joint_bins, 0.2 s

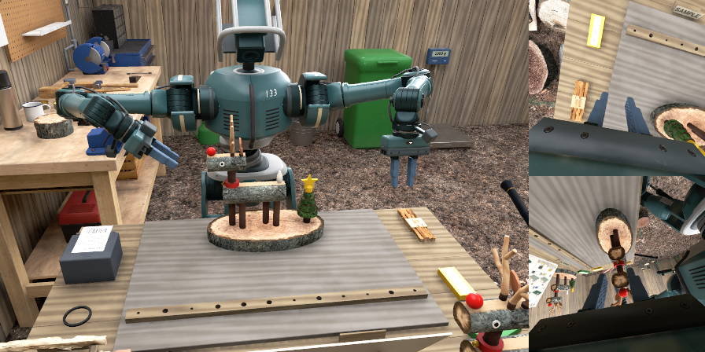R joints 122 81 -109 113 -38 72 -60, 372 -229 1111, 0 76 -65, -100 0 0, 35. L joints 128 68 -117 104 -82 84 -146, 464 358 1062, 21 0 -98, 1 -100 0, 31. Torso joints 386. Base. Camera 1350 -120 1556, -88 12 -46, 13 99 1

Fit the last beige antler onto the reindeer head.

done
